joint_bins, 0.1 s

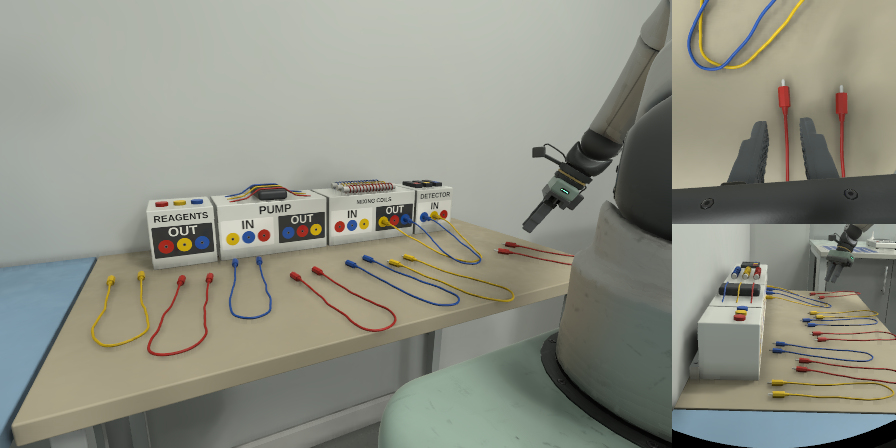R joints 67 51 18 81 21 52 -106, 474 -437 860, 40 30 -87, 60 -80 0, 26. Torso joints 498. Camera -57 323 1072, 87 -42 -25, -44 -90 1

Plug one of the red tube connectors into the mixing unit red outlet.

126 132 129 129 128 123 128 61 128
